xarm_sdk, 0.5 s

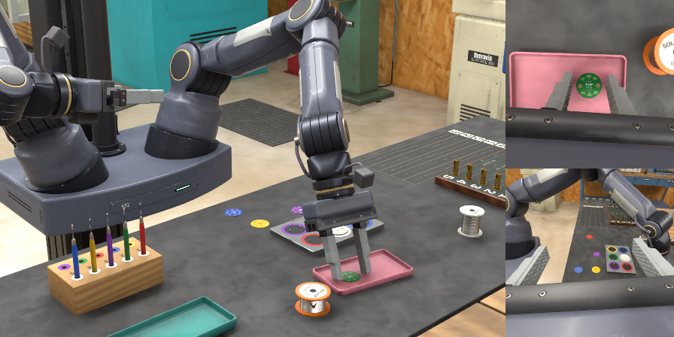R 379 -161 293, -2 98 -19, 99 5 14, 110. L 674 47 20, 42 -11 -90, -25 -97 0, 43. Camera 1464 -813 657, -72 59 -37, 64 77 -1
right.set_servo_cartesian([378.6, -161.3, 293.1, 142.7, -76.3, 129.1])
right.set_gripper_position(850)
left.set_servo_cartesian([673.7, 46.7, 20.1, -179.9, -25.7, -14.3])
left.set_gripper_position(335)

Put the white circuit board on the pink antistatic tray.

right.set_servo_cartesian([378.6, -161.4, 293.0, 142.6, -76.3, 129.2])
left.set_servo_cartesian([627.6, 83.0, 54.0, -179.9, -25.7, -15.8])
left.set_gripper_position(332)
